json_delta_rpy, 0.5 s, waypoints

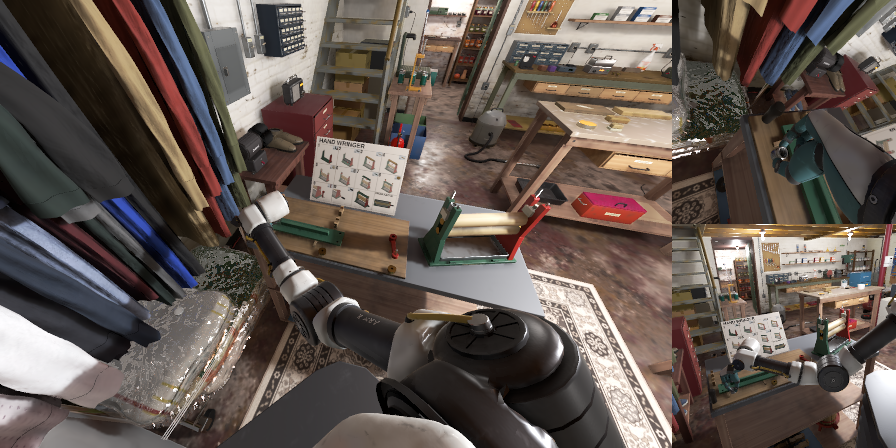R 660 -175 70, 0 0 -100, 100 -9 0, 8, tips 15 31 124, 15 63 125, 7 44 67, -10 41 59, -21 40 54. Base. Head -35 43. Camera 78 -49 674, 57 -41 -71, -57 -82 2

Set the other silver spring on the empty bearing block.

{"arm": {"position": {"x": -0.3, "y": -0.2, "z": 12.0}, "rotation": {"roll": 0.0, "pitch": 0.1, "yaw": 0.0}, "grip": 0.00, "thumb": {"thumb_x": 0.3, "thumb_y": 4.6, "thumb_z": -1.1}, "index": {"index_x": 0.6, "index_y": -4.4, "index_z": -1.1}, "middle": {"middle_x": -0.1, "middle_y": -0.1, "middle_z": -0.2}, "ring": {"ring_x": -0.1, "ring_y": 0.6, "ring_z": -0.2}, "little": {"little_x": 0.4, "little_y": 0.4, "little_z": -0.3}}, "head": {"pan": 0.1, "tilt": 0.0}}
